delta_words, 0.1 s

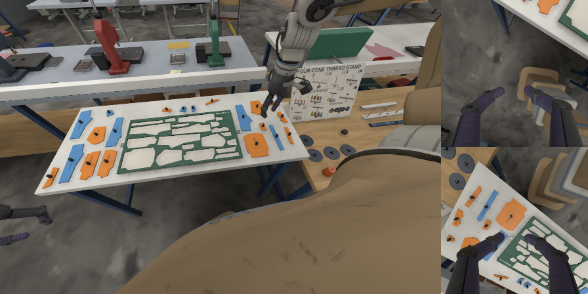R 177 366 400, -1 100 -1, -73 -1 -68, 34, tips 0 -26 146, 0 25 147. L -467 420 35, 0 100 0, 78 0 63, 33, tips 0 25 146, 0 -25 147. Base. Head -28 56. Camera 603, 0 83 56, 100 0 0

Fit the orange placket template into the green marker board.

R right 40 down 37 away 18 tipaway 1 ccw 3 open 1t500500500i500500500 L right 0t500500500i500500500
